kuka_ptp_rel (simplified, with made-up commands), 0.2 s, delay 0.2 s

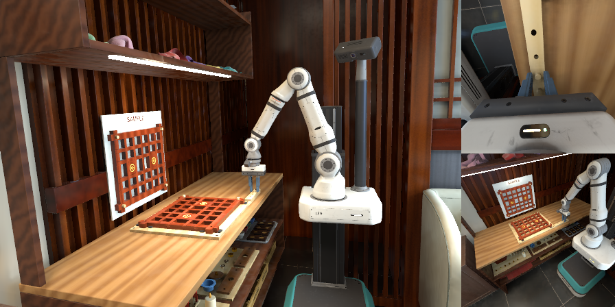R joints 92 13 136 0 32 -89, 46 -351 22, 0 0 -100, -5 -100 0, 22. Torso joints 401. Base. Camera 1615 -16 455, -95 -27 -15, -27 96 -5

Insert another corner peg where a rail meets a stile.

GRIP(0.2)
